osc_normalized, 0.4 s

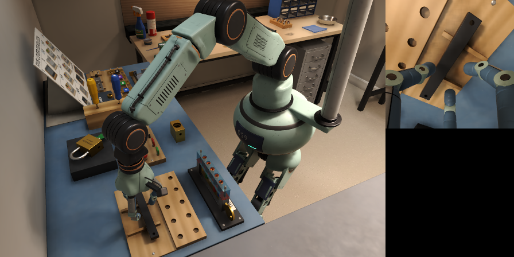R 588 89 60, 0 0 -100, 97 -23 0, 45, tips 0 -31 147, 26 15 147, -26 15 147. Base. Camera 757 540 684, -48 -62 -62, -79 62 -1

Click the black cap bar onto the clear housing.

[-0.013, 0.002, -0.088, 0.000, 0.000, 0.000, 0.37, 0.000, 0.000, 0.000, 0.000, 0.000, 0.000, 0.000, 0.000, 0.000, 0.000, 0.000, 0.000]
